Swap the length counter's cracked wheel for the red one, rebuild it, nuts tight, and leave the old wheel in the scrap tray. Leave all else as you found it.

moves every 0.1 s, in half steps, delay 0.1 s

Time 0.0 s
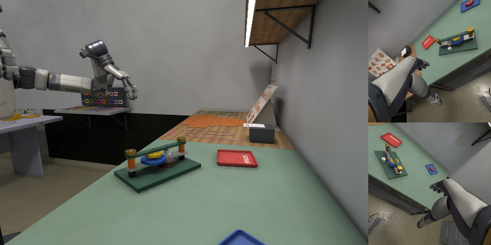C512 R395500361500600500597500475096t515488623i521606624m504606625r487607622l472604602e319496319 L427521467500600500403500526096t515512623i521394624m504394625r488393622l472396602e377514541

hold
B504500501
B513500502
B526500504
B538500506
B549500507
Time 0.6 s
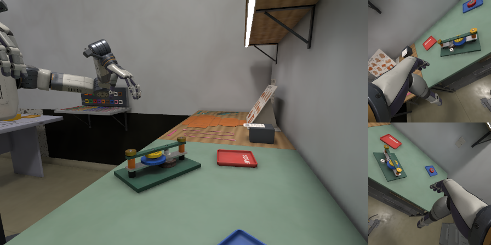C512 R401499361501600500597499475096t515488623i521606624m504606625r487607622l472604602e325496318 L433520467501600500403501525096t515512623i521394624m504394625r488393622l472396602e381514540

B558499508
B562499509
B565499510
B564498510
B561498510
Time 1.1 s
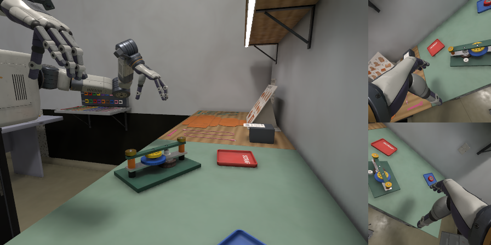C512 R436500356500600500598500479096t515488623i521606624m504606625r487607622l472604602e358496312 L464521464500600500402500522096t515512623i521394624m504394625r488393622l472396602e408514536

B555498509
B547497507
B537497506
B525499504
hold
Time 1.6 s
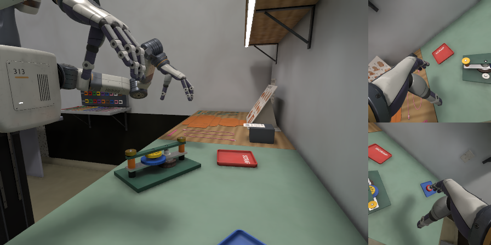C512 R464500353500600500598500481096t515488623i521606624m504606625r487607622l472604602e389496307 L489521461500600500402500519096t515512623i521394624m504394625r488393622l472396602e432514531

hold
hold
hold
hold
hold
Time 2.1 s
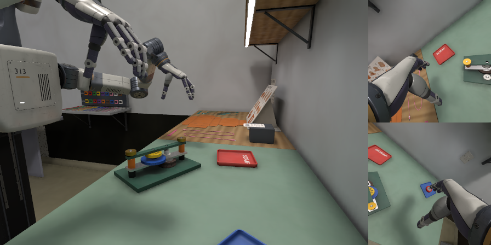C512 R464500353500600500598500482096t515488623i521606624m504606625r487607622l472604602e392496306 L489520461500600500402500519096t515512623i521394624m504394625r488393622l472396602e434514531

hold
hold
hold
hold
hold
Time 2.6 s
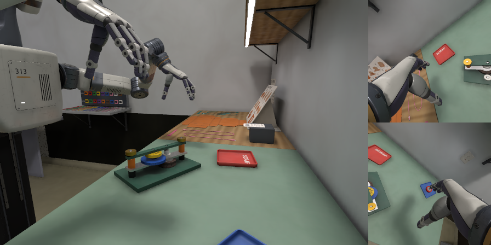C512 R464500353500600500598500482096t515488623i521606624m504606625r487607622l472604602e392496306 L489521461500600500402500519096t515512623i521394624m504394625r488393622l472396602e434514531

hold
Lr500504501
Li501500500m501500500r500524499l501512505
Li502500500m502500500r501558481l504543504
Li502500500r502560455l507563481
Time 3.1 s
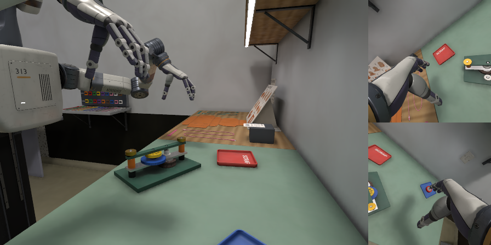C512 R464500353500600500598500482096t515488623i521606624m504606625r487607622l472604602e392496306 L490521461500600500402500519096t515512623i522395624m505394625r487409622l473403606e434514531

Lr503539449l506551456
Lr501512466l503523456
Li501500500r501501488
Lr500500497l500499494
Lr500500498l501500498
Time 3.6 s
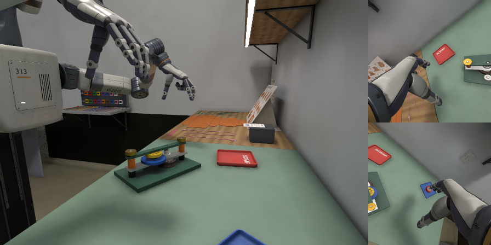C512 R465500353500600500598500482096t515488623i521606624m504606625r487607622l472604602e392496306 L490521461500600500402500519096t515512623i524395624m506394625r490461570l479462562e434514531

Rr500497501 Lr500500498l501500498
Ri501500500m501500500r500476499l501488505 Lr500500498
Ri502500500m502500500r501442481l505457504
Rr502440455l507437481 Lr500499499l500499499
Ri502500500r502461450l505449456 Lr500499499
Rl503477458
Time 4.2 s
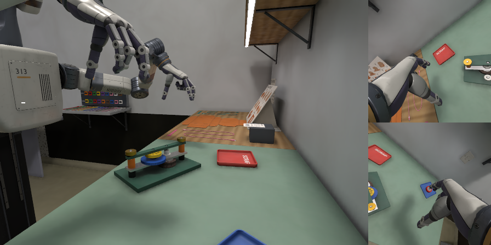C512 R465500353500600500598500482096t515488623i523605624m506606625r488551604l476561606e392496306 L490521461500600500402500519096t515512623i524395624m506394625r490460567l479461560e434514531

Rr501499488
Rl500502493
Rr501500498l500501496
Rr500500496l500500496e490482494
Re478460489
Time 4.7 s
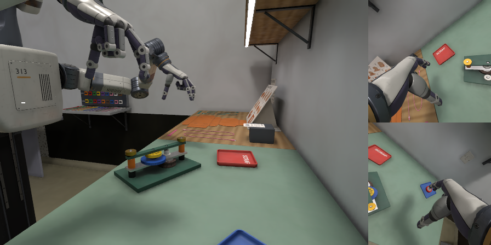C512 R465500353500600500598500482096t515488623i524605624m506606625r490540570l478539562e392496306 L490521461500600500402500519096t515512623i524395624m506394625r490460567l479461559e434514531

Re472450487
Re476456491
Re478460493
R500500504502500500500t500504501i500494501m500495500e480464495 Lt500496501i500506501m500505500
R507500540522500497500t500512501i500485501m500488500e498492500 L500500498500506500500t500488501i500515501m500512500
